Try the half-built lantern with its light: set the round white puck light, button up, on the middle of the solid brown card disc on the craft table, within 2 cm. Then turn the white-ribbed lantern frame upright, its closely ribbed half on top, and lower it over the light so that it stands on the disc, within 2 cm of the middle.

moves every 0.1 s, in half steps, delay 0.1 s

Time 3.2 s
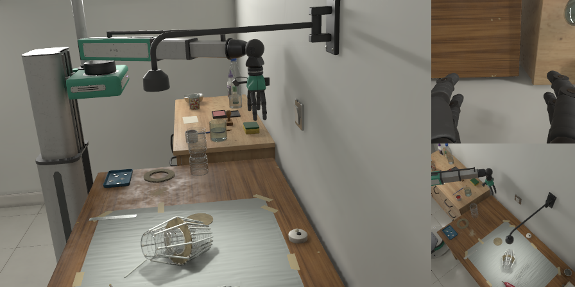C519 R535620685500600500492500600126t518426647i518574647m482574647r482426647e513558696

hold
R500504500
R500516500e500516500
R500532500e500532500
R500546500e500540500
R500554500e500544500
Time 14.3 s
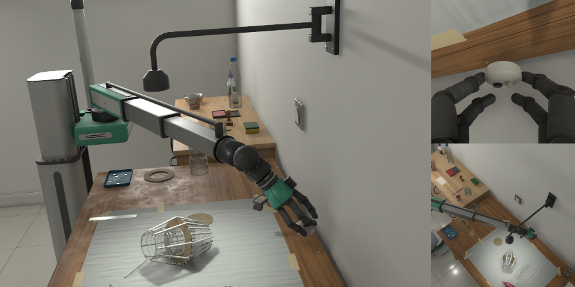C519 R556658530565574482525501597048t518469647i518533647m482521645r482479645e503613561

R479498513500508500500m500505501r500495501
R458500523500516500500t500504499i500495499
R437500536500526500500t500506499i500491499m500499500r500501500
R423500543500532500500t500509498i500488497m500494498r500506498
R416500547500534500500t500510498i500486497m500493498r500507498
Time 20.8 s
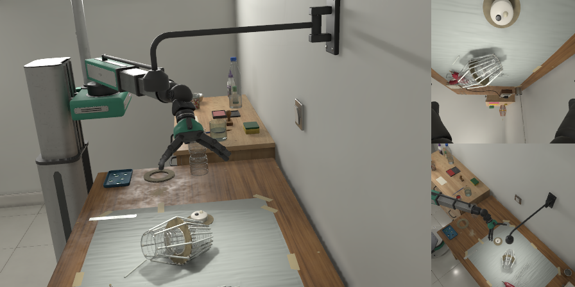C519 R479626570517573434597500525126t518399627i518602629m482602629r482398629e455582632

hold
hold
hold
hold
R497506486504508498500t500506505i500493504m500493504r500507504
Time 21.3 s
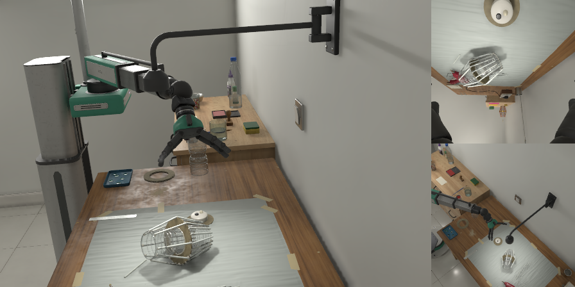C519 R479624570516574435597500524126t518399627i518602629m482602629r482398629e455579631

R493512468509516496500t500512510i500487508m500487508r500513508
R491516451513524496500t500512510i500487509m500487508r500512508
R488518445515530495500t500513510i500488508m500488508r500512508
R487520439515532495500t500506505i500493505m500494505
R487518437516534496500t500505503i500493504m500495503r500507504
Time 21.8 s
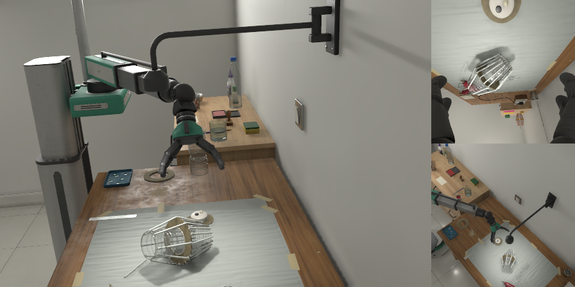C519 R476628559507580441600494504126t518415640i518586639m482587639r482413639e459579619

R487516439516534496500t500500499i500498501r500503501
R488516441513534496500t500504502i500493504m500492504r500508504
R488514441512534496500t500502501i500498501m500497502r500502501
R488512441513536498500i500496502m500497502r500503502
R487510439513536498500t500506503i500489504m500490504r500509504
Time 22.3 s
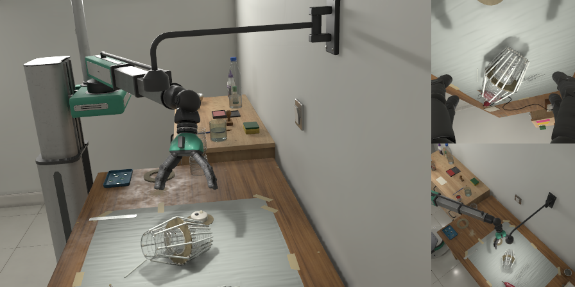C519 R473633543492587452595492470126t518419642i518580643m482580643r482421643e465579596

R489510438511534499500t500500501i500498501m500498501r500501500
R490508440509536500500t500506503i500494503m500493503r500507503
R488508441509536500500t500497499i500507497m500506498r500494498
R486506440507536501500
R487504442506534504500t500496498
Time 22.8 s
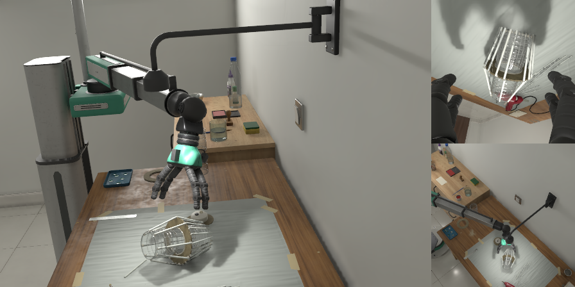C519 R469635526479592466579496439126t518421644i518576645m482577645r482423645e470579572

R492502453505528502500
R494502465504522500500m500501499r500499499
R496500482503512501500
hold
hold
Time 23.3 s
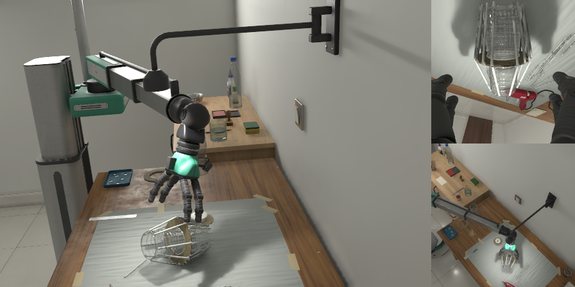C519 R467636517471593475565500424126t518419643i518580643m482581643r482419643e473579554

hold
hold
R500510500e501510502
R500524500e501524502
R500538500e500536500
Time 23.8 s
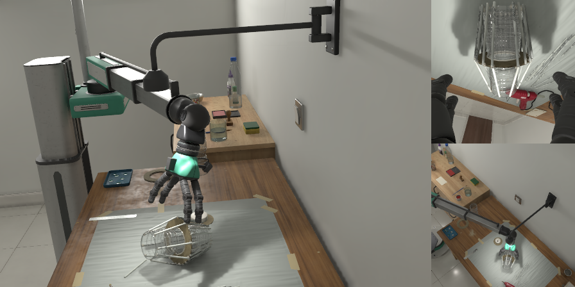C519 R467637517471592475565500424126t518419643i518580643m482581643r482419642e473580555

R500550500e498542496
R500556500e496544496
R500554500e498544496
R500554500e499542498
R500554500e499542498
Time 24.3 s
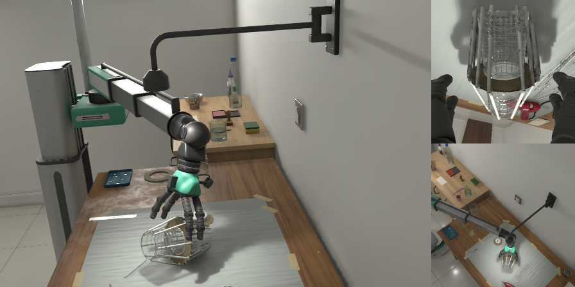C519 R467651517472593476565500424126t518419643i518580643m482581643r482419642e473594554

R499552498e500542500
R500548500e503542501
R500538500e506540504
R500520500e504522503
hold
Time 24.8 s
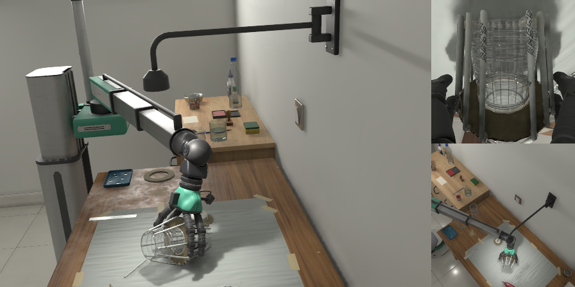C519 R467661517471592475565500424126t518419643i518580643m482581643r482419642e473603555

hold
Rt500508504i500495503m500494503r500506503
Rt500513504i500490504m500489504r500511504
Ri500490504m500489504
Rt500506501i500491502m500491502r500509502
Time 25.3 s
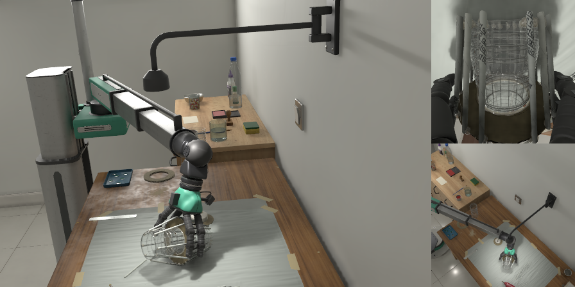C519 R467661517471592475565500424126t518429646i518574646m482574646r482426645e473604555

Ri500494501m500493501r500507501
Rt500501500i500495500r500506500
Rt500501500i500501500m500501500r500499500
Rt500499500i500499500m500499500r500501500
Rt500503502i500493502m500492502r500507502
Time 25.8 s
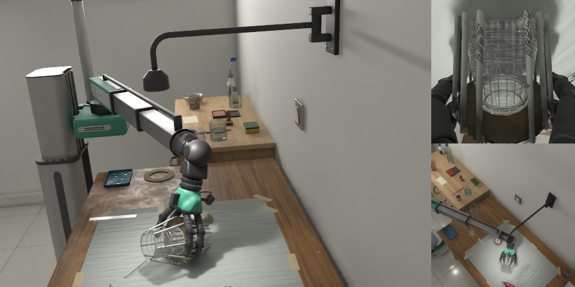C519 R467661517471592475565500424120t518432647i518568647m482568647r482433646e473604555

Rt500507502i500486503m500485503r500514503
Rt500510503i500484503m500484503r500516503
Rm500487502r500513502
hold
hold
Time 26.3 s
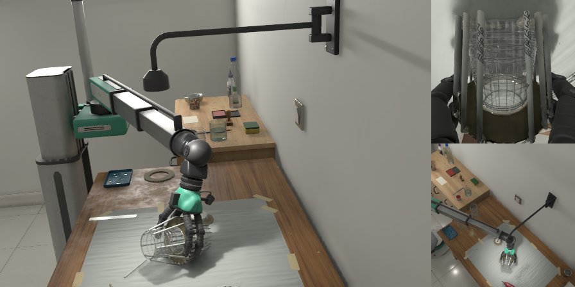C519 R467661517471592475565500424115t518433648i518565647m482562647r482439647e473604555

Rm500490502r500509502
R500498500
R500486500e500486500
R500468500e500470500
R500456500e503458501
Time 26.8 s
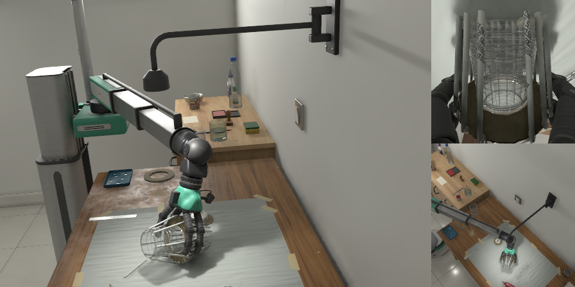C519 R467659517471592475565500424116t518433648i518565647m482562647r482439647e473603555

R500454500e503456501
R500462500e500462500
R500478500e500478500
hold
hold
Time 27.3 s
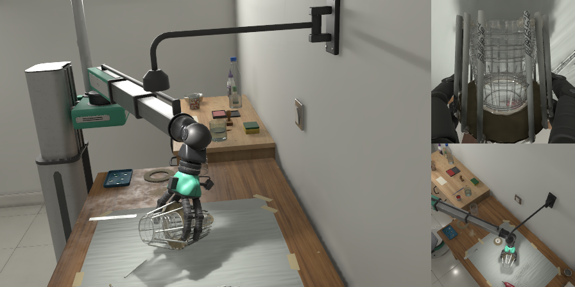C519 R467649517471592475565500424116t518433648i518565647m482562647r482439647e473593555

hold
hold
R502504508501502493500
R502510517503504483500
R502514526507506474500
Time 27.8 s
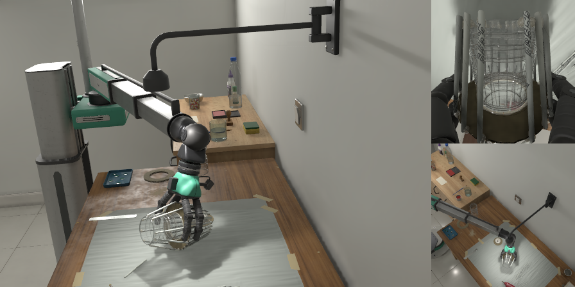C519 R467650518475594476564498423116t518433648i518565647m482562647r482439647e472593555

R504514531508508467500
R506510535507508465500
R504506536507508465500
R504502534507510465500
R505498533507510465500
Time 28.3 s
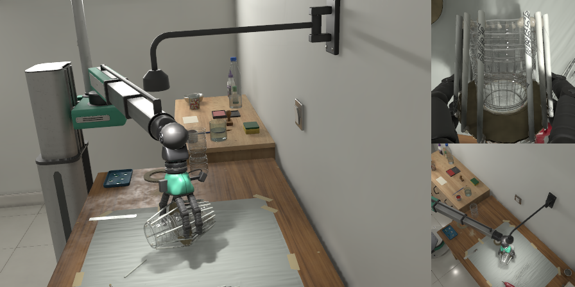C519 R469653527503599483555484418116t518433648i518565647m482562647r482439647e459593560

R506492535508510467500
R504488534508510467500
R504484534507510465500
R504480534507512465500
R504476534507512465500
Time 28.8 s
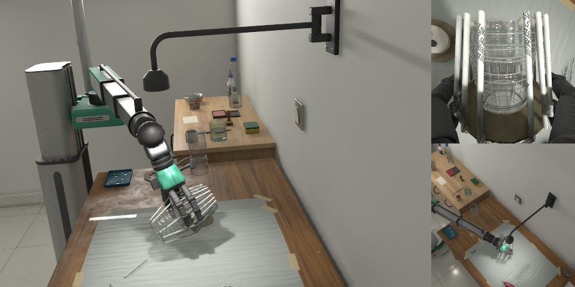C519 R471650537534593488540475412116t518433648i518565647m482562647r482439647e444592567

R506472535508510467500
R506470535508512467500
R504466534508512467500
R504460534507510465500
R506458535509510464500
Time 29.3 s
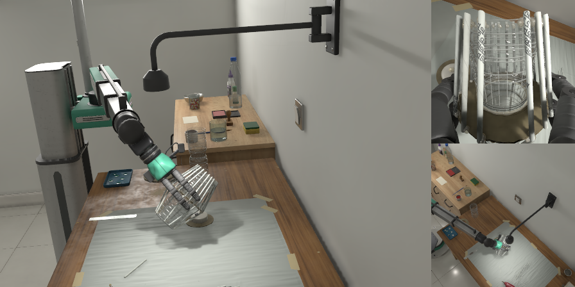C519 R474641547560579489520472406116t518433648i518565647m482562647r482439647e430592576

R506454535510512466500
R504452536508512467500
R504448536508510467500
R506448535509510464500t500507501m500489502
R508446534510510466500
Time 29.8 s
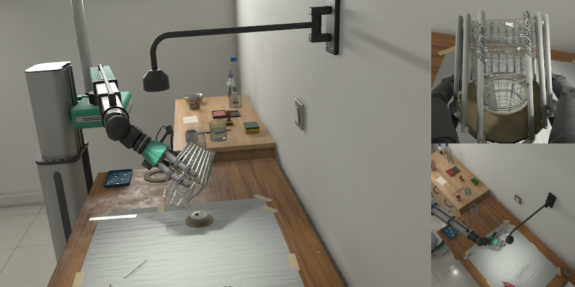C519 R476627557581557487501477403116t518433648i518565647m482562647r482439647e419592587

R507442537510508466500
R506440535510508466500
R506440535512508465500
R506438535512508465500
R506438535510506466500
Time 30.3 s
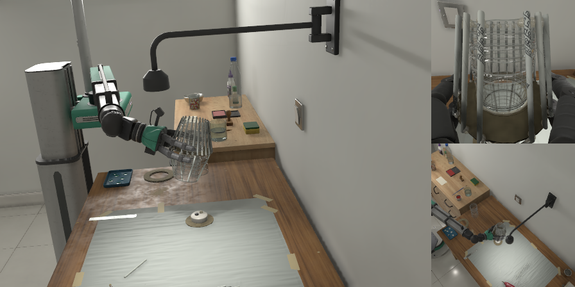C519 R478611567594529484487489401115t519433647i518565647m482561647r482439647e414592599

R508448530508504471500
R506462521507504479500
R503480510505502488500
hold
R500500500
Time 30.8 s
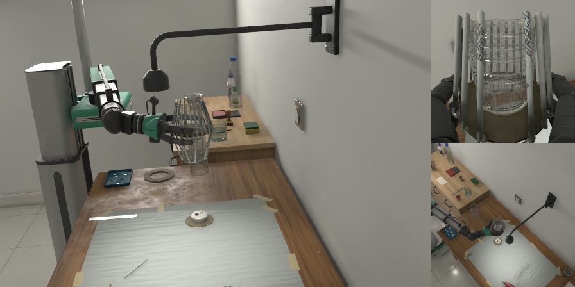C519 R480600572598512482482499402115t519433647i518565647m482561647r482439647e413592607

hold
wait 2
R500502500
R500512500t499508502e500512500
R500524500e500526500
R500536500e500536500
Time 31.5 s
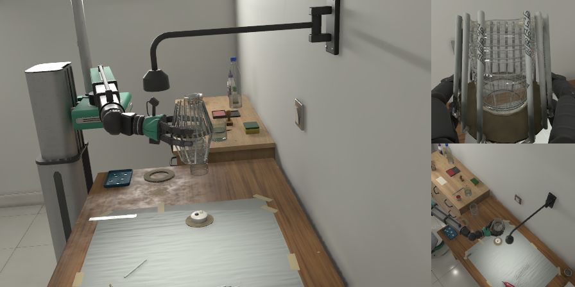C519 R480602572598512482482499402115t518434647i518565647m482561647r482439647e412593607

R500546500e500540500
R500556500e502544499
R500554500e500544500
R500550500e500542500
R500546500e500542500
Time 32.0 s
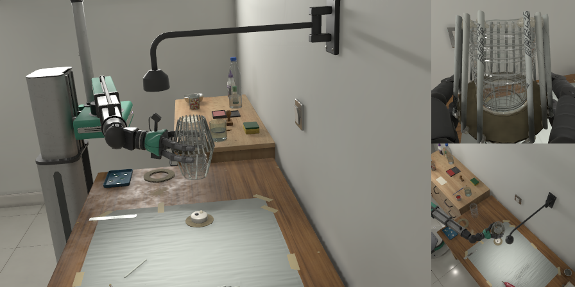C519 R480615572598514482482499402115t518434647i518565647m482561647r482439647e413605607

R500548500e500542500
R500548500e500542500
R500548500e500542500
R500548500e500542500
R500548500e500542500
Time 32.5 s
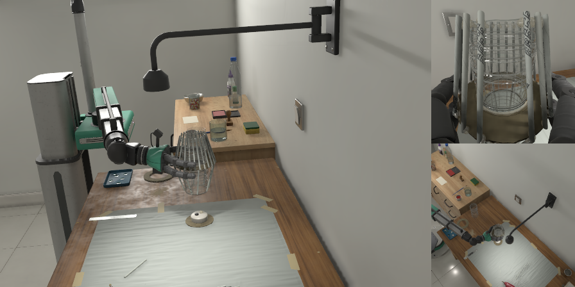C519 R480627572598514482482499402115t518434647i518565647m482561647r482439647e413617607

R500548500e500542500
R500548500e500542500
R500546500e500542500
R500538500e500542500
R500526500e498534501
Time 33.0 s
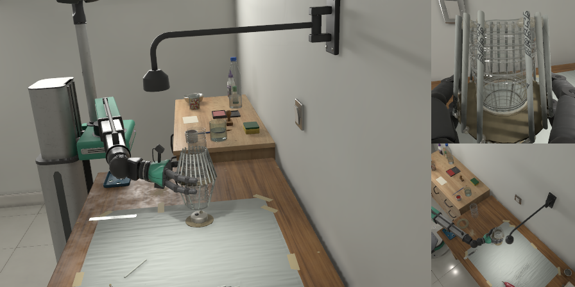C519 R480639572598513482482499402115t518434647i518565647m482561647r482439647e413630607

R500514500e500516500
hold
hold
hold
R500506500e500506500
R500520500e500522500
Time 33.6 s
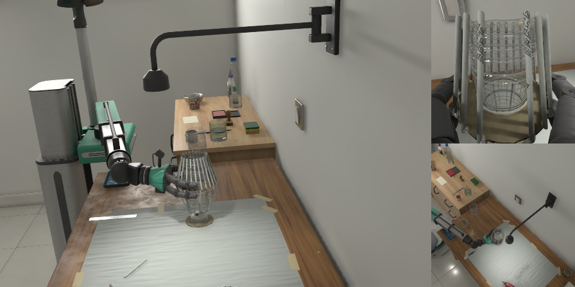C519 R480642572598512482482499402115t518434647i518565647m482561647r482439647e413634607

R500536500e500534500
R500540500e500542500
R500534500e500536500
R500520500e500520500
hold
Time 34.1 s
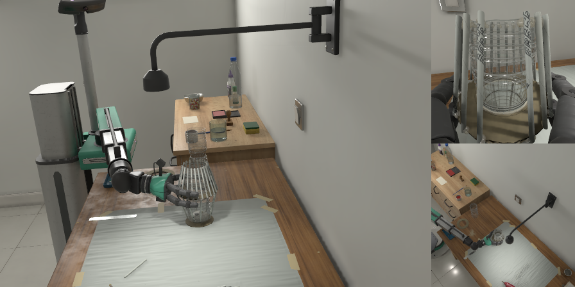C519 R480650572598512482482499402115t518434647i518565647m482561647r482439647e413643607

R500498500
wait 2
Rt500507502i500487503m500490503r500508502
Rt500503501i500494501m500496501r500504501
Rt500499500i500501500m500500501r500500501
Rt500499500i500502500m500501500r500499500
Rt500498500i500503500m500502500r500498500
Ri500503500m500502500r500498500
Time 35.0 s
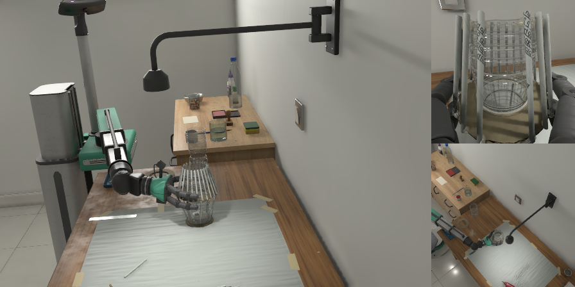C519 R480651572598512482482499402119t518431647i518567647m482565647r482436647e413643607

Rt500493499i500509498m500507500r500493500
Rt500485494i500517493m500520493r500479493
Rt500478487i500523487m500528485r500471485
Rt500478484i500525484m500529482r500471482
R494500501t500484486m500518487r500482487
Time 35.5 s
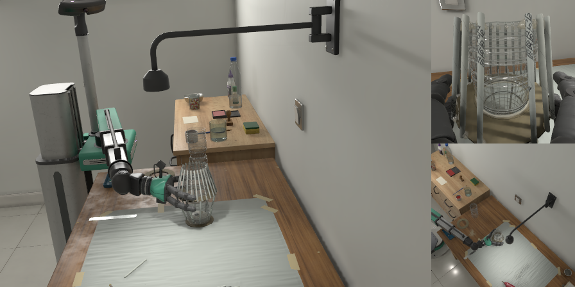C519 R480651572598512482482499402126t518415641i518584641m482584641r482416641e413643607

R476500505i500510493
R455500509m500502498r500497498
R432500512
R418500514m500503498
R412500517
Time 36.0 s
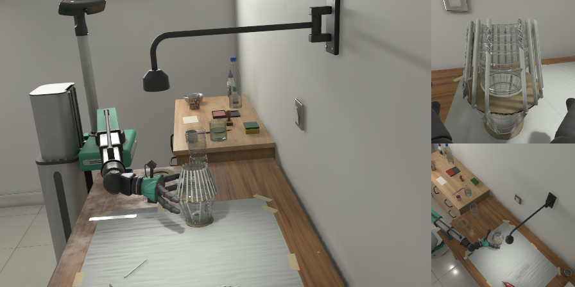C519 R470651574598512482482499402126t518400627i518602629m482600630r482398629e404643609

R416500515
R430500513
R451500509
R475500504
R494500501
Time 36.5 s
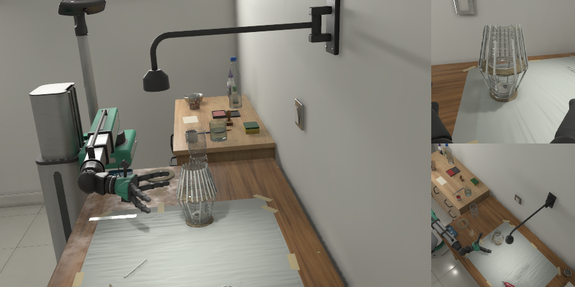C519 R450651578598512482482499402126t518400627i518602629m482603628r482397628e386643613

hold
hold
hold
hold
hold
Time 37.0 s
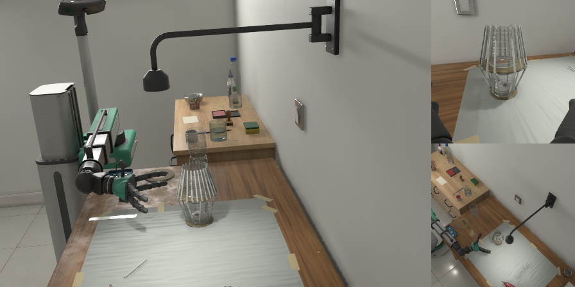C519 R449651578598512482482499402126t518400627i518602629m482602628r482397628e385643613

hold
hold
hold
hold
hold
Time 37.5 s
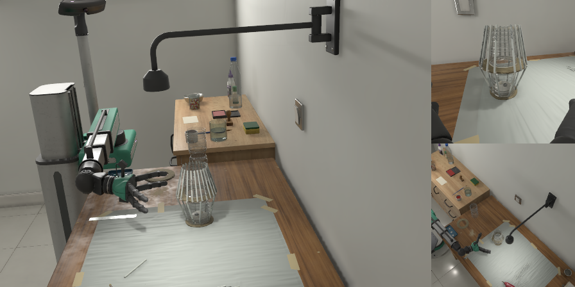C519 R449651578598512482482499402126t518400627i518602629m482602628r482397628e385643613

done
